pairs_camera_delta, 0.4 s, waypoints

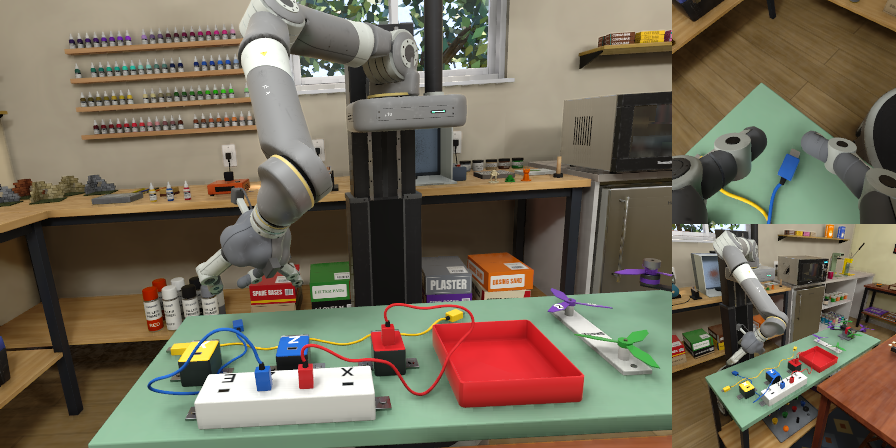R -189 106 743, -48 60 64, 76 -7 64, 29, tips 0 -27 176, 30 125 157, 0 25 178, -30 125 157. Base. Camera 354, -6 -97 -23

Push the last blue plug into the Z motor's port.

position x=-12 y=+20 z=+26 rotation rx=+3.7 ry=+20.2 rz=-1.2 grip=-1 thumb thumb_x=+0 thumb_y=+0 thumb_z=+0 index index_x=+0 index_y=+0 index_z=+0 middle middle_x=+0 middle_y=+0 middle_z=+0 ring ring_x=+0 ring_y=+0 ring_z=+0 | base forward=+0 left=+0 turn_left=+0.0
